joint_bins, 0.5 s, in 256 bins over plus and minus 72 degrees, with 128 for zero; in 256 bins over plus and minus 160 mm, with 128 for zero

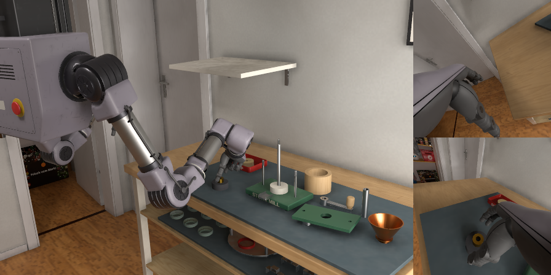R joints 11 18 103 49 -80 -3, 509 -247 65, -14 40 -90, 95 32 0, 76, tips 15 1 125, 25 92 126, 5 92 125, -11 40 66, -27 38 59. L joints 21 2 108 2 -92 1, 555 282 150, 0 0 -100, -100 0 0, 96, tips 15 12 123, 26 -105 124, 5 -106 125, -16 -106 122, -40 -102 103. Torso joints 524. Base. Camera -636 -1012 641, 77 55 -30, 57 -82 -5

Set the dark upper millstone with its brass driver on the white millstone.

127 127 128 127 129 127 202 128 128 128 128 128 128 128 128 128 128 128 128 128 128 128 128 128 128 128 128 128 255 128 128 128 128 128 128 128 128 128 128 128 128 128 128 128 128 128 128 128
